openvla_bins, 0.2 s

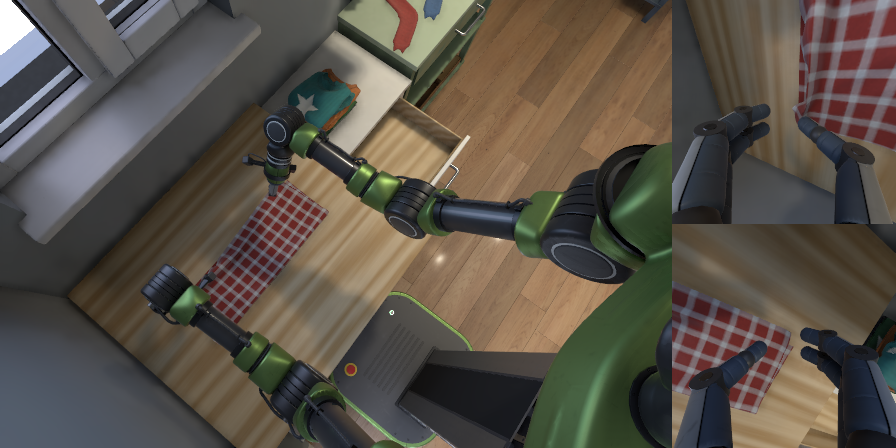R -174 -131 1140, -24 10 97, 7 -99 11, 36, tips 0 -27 145, 12 26 147, -12 26 147. L -388 174 1053, -41 -3 91, 59 75 29, 30, tips 0 24 146, 12 -23 147, -12 -23 147. Base. Camera 1918, 3 -28 -96

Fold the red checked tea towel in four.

127 130 131 120 138 145 74 128 128 128 128 128 128 128 128 128 128 129 131 127 130 127 61 128 128 128 128 128 128 128 128 128 128 128 128
